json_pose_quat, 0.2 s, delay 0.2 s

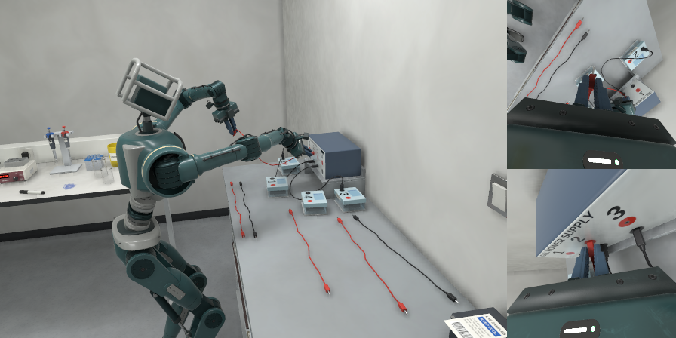R 749 48 156, 79 21 -57, -22 -78 -58, 11. L 417 144 294, 31 7 -95, 91 26 32, 11. Base. Camera -166 -1569 765, 34 88 -34, 92 -38 -6
{"right": {"position": [0.749, 0.048, 0.156], "rotation": [0.230, -0.856, 0.234, -0.400], "gripper": 0.011}, "left": {"position": [0.417, 0.144, 0.294], "rotation": [0.104, 0.597, 0.786, 0.126], "gripper": 0.011}, "base": [0.000, 0.000, 0.000]}

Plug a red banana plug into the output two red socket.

{"right": {"position": [0.748, 0.047, 0.156], "rotation": [0.228, -0.855, 0.237, -0.401], "gripper": 0.025}, "left": {"position": [0.417, 0.144, 0.293], "gripper": 0.000}}
